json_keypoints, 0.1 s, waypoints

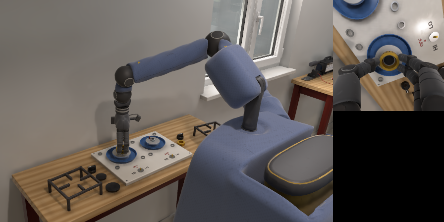R 751 -68 51, 1 1 -100, -88 48 0, 44, tips 0 -33 176, 15 34 178, -15 33 178. Base. Camera -396 716 871, 67 -62 -41, -66 -75 6
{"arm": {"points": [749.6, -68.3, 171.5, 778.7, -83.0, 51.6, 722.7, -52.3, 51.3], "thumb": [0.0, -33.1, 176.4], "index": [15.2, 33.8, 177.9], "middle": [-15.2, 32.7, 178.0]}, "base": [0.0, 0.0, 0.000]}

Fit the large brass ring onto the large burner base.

{"arm": {"points": [749.9, -68.0, 166.1, 772.7, -79.3, 46.2, 729.3, -55.5, 45.9], "thumb": [0.0, -18.0, 172.6], "index": [15.2, 22.5, 175.5], "middle": [-15.2, 22.1, 175.5]}, "base": [-0.2, 0.8, 0.000]}
